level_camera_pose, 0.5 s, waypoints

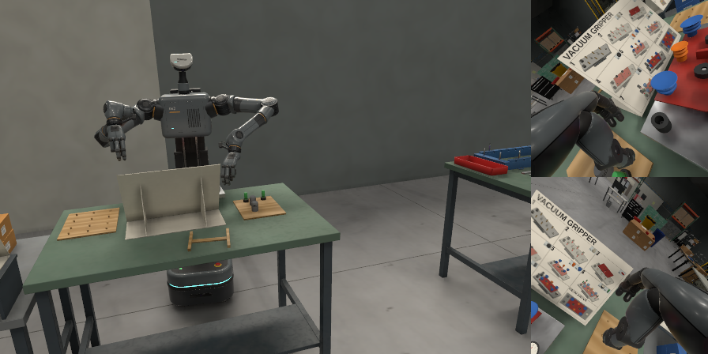R -651 391 1694, 1 100 0, 30 -1 -96, 61, tips 17 8 124, 27 85 125, 6 85 125, -13 40 67. L -199 566 1832, 0 100 -1, 25 1 97, 50, tips 17 -13 124, 27 -79 124, 6 -80 125, -13 -40 66. Base. Camera 692, -1 29 96, 100 4 0
R337598673501600500530499404061t500500500i500500500m500500500r500500500 L450641708500600499525501597050t500500500i500500500m500500500r500500500 B500500500

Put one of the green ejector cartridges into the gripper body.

R337598673501600499530499405060t500499500i500501500r500500499 L468652710500600499523501597050t500501500
